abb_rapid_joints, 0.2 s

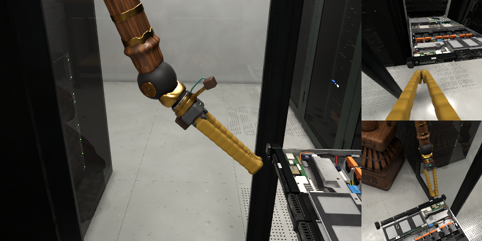R joints -64 41 118 41 -33 155, 537 809 728, 61 45 -64, 66 -75 10, 0. Camera 957 196 1190, -68 60 -43, 66 75 -1
MoveAbsJ [-64.2,41.2,118.0,41.3,-32.5,154.9], vmax, fine, tool0;
g_MoveTo 0.0;

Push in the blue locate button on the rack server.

MoveAbsJ [-64.2,41.3,117.8,41.4,-32.4,154.7], vmax, fine, tool0;
